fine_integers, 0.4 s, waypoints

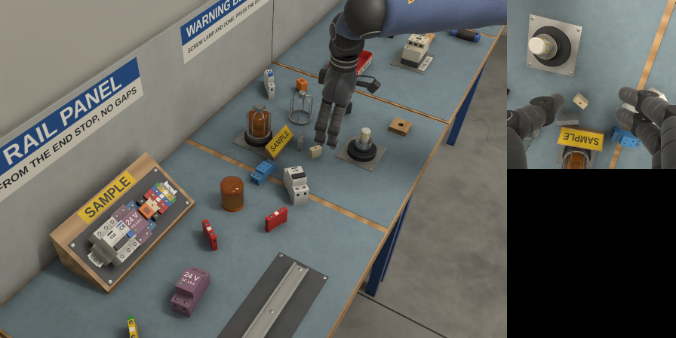R 750 -5 125, 0 1 -100, -58 81 1, 68, tips 0 -46 176, 15 44 178, -15 44 178. Base. Camera 53 638 903, 61 -37 -70, -51 -86 0
74966,-490,12537,-9645,29881,149,6751,0,-4597,17598,1517,4424,17777,-1517,4384,17768,0,0,0

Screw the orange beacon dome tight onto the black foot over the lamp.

75374,6686,12617,-15996,27036,210,6802,0,-4625,17600,1517,4464,17781,-1517,4422,17773,3,9,4
